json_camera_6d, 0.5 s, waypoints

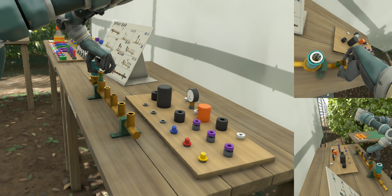R -173 -87 974, -4 94 33, 100 3 1, 12, tips 18 28 106, 18 65 108, 6 45 63, -10 42 56, -22 41 51. Base. Camera 369, 4 -94 -34
{"arm": {"position": [-0.173, -0.087, 0.974], "rotation": [0.005, -0.334, 0.942, 0.999, 0.035, 0.007], "gripper": 0.012, "thumb": [0.018, 0.028, 0.106], "index": [0.018, 0.065, 0.108], "middle": [0.006, 0.045, 0.063], "ring": [-0.010, 0.042, 0.056], "little": [-0.022, 0.041, 0.051]}, "base": [0.000, 0.000, 0.000]}

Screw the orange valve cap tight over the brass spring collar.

{"arm": {"position": [-0.163, -0.108, 0.962], "rotation": [0.005, -0.334, 0.943, 0.999, 0.034, 0.007], "gripper": 0.021, "thumb": [0.017, 0.022, 0.106], "index": [0.017, 0.072, 0.108], "middle": [0.006, 0.044, 0.071], "ring": [-0.010, 0.041, 0.061], "little": [-0.021, 0.040, 0.056]}, "base": [0.000, 0.000, 0.000]}
